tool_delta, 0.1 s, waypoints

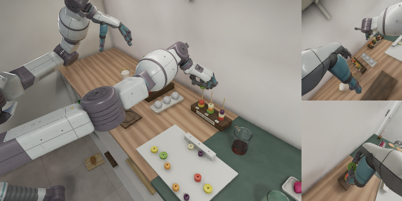R 210 593 863, 12 95 28, 85 4 -53, 15, tips 26 33 134, 26 80 134, 9 56 78. L -215 357 955, 0 100 0, -95 0 -32, 119, tips 22 14 152, 30 -130 154, 6 -130 154. Base. Camera 756, -7 60 80, 99 11 0

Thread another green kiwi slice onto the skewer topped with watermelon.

R498500505499499500486t500511496i501490497m500500501 L500499501 B500500500
